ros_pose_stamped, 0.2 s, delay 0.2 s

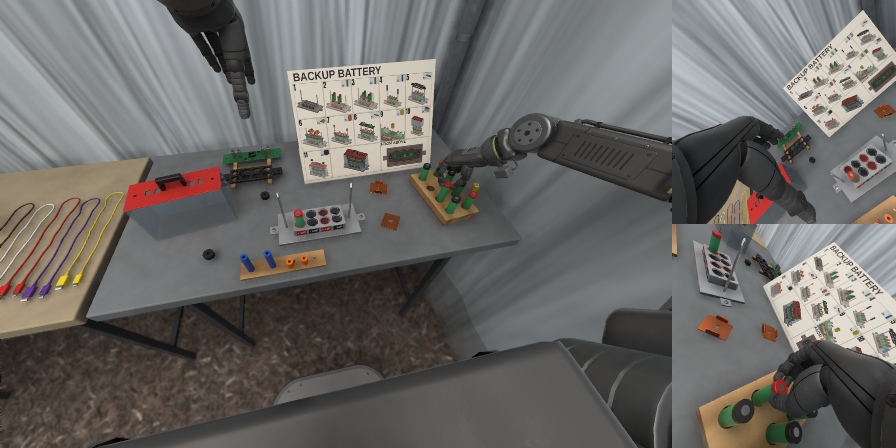R 514 -390 87, 1 0 -100, 80 61 0, 14, tips 13 26 104, 20 52 105, 5 53 105, -8 34 51, -17 33 46. L 472 40 366, 0 0 -100, -100 0 0, 81, tips 13 10 103, 18 -89 104, 3 -90 105, -11 -90 102, -24 -88 86. Base. Camera 126 -16 507, 59 -11 -80, -19 -98 0
right_pose: {position: {x: 0.5141, y: -0.3897, z: 0.0873}, orientation: {x: 0.444, y: 0.896, z: 0.001, w: 0.004}}
right_gripper: {position: 0.0136}
right_thumb: {thumb_x: 0.0128, thumb_y: 0.0262, thumb_z: 0.1040}
right_index: {index_x: 0.0201, index_y: 0.0516, index_z: 0.1053}
right_middle: {middle_x: 0.0052, middle_y: 0.0532, middle_z: 0.1049}
right_ring: {ring_x: -0.0079, ring_y: 0.0337, ring_z: 0.0513}
right_little: {little_x: -0.0172, little_y: 0.0328, little_z: 0.0463}
left_pose: {position: {x: 0.4721, y: 0.0404, z: 0.3664}, orientation: {x: 0.708, y: -0.707, z: -0.002, w: 0.001}}
left_gripper: {position: 0.0806}
left_thumb: {thumb_x: 0.0126, thumb_y: 0.0104, thumb_z: 0.1033}
left_index: {index_x: 0.0177, index_y: -0.0891, index_z: 0.1042}
left_middle: {middle_x: 0.0034, middle_y: -0.0895, middle_z: 0.1052}
left_ring: {ring_x: -0.0105, ring_y: -0.0901, ring_z: 0.1021}
left_little: {little_x: -0.0237, little_y: -0.0879, little_z: 0.0857}
base: {forward: 0.0000, left: 0.0000, turn_left: 0.000}

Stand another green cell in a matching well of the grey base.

right_pose: {position: {x: 0.5141, y: -0.3889, z: 0.1677}, orientation: {x: 0.444, y: 0.896, z: 0.001, w: 0.003}}
right_gripper: {position: 0.0000}
right_thumb: {thumb_x: 0.0138, thumb_y: 0.0412, thumb_z: 0.0990}
right_index: {index_x: 0.0181, index_y: 0.0446, index_z: 0.1023}
right_middle: {middle_x: 0.0050, middle_y: 0.0456, middle_z: 0.1019}
right_ring: {ring_x: -0.0078, ring_y: 0.0337, ring_z: 0.0488}
right_little: {little_x: -0.0174, little_y: 0.0339, little_z: 0.0434}
left_pose: {position: {x: 0.4719, y: 0.0403, z: 0.3665}, orientation: {x: 0.708, y: -0.707, z: -0.002, w: 0.001}}
base: {forward: 0.0001, left: 0.0000, turn_left: 0.000}
